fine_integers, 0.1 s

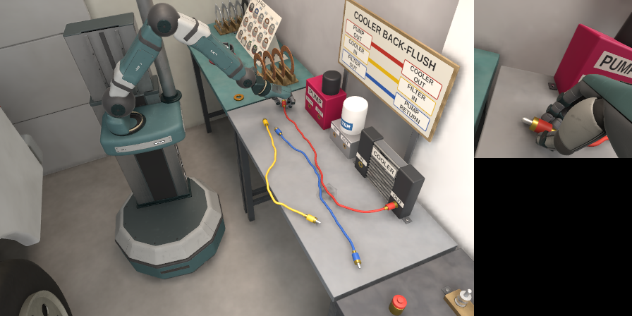R 35 620 783, -27 22 -93, 37 92 11, 13, tips 15 30 125, 22 58 126, 4 57 125. Base. Camera 1187 276 1696, -70 7 -71, 20 98 -10
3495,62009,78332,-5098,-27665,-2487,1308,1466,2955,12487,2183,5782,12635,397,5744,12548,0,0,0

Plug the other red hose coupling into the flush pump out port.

3578,61977,79108,-5093,-27671,-2480,0,1666,4355,12087,2083,4782,12235,397,5344,12348,14,0,-5
